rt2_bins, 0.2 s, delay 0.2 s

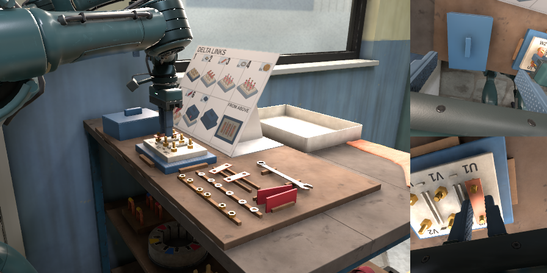R 473 119 75, 1 -1 -100, 1 100 -1, 18. L 498 321 266, 0 0 -100, 0 -100 0, 110. Base. Camera 79 -711 355, 50 81 -31, 85 -53 0

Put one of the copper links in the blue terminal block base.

0 128 128 128 128 128 128 223 128 128 128 128 128 128 0 128 128 128
